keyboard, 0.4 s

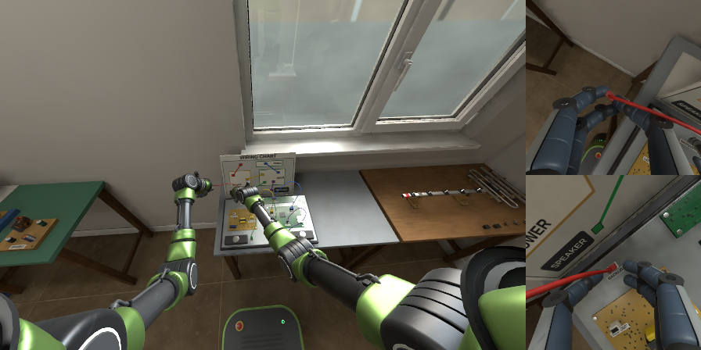R -108 848 567, 8 94 33, 87 10 -48, 27, tips 0 -23 146, 12 22 146, -12 21 147. L -320 773 560, -28 91 31, 86 9 50, 0, tips 0 7 142, 12 -15 148, -12 4 141. Base. Camera 1668, 0 74 67, 100 0 0

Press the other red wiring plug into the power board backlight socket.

R> d5 r44 s45
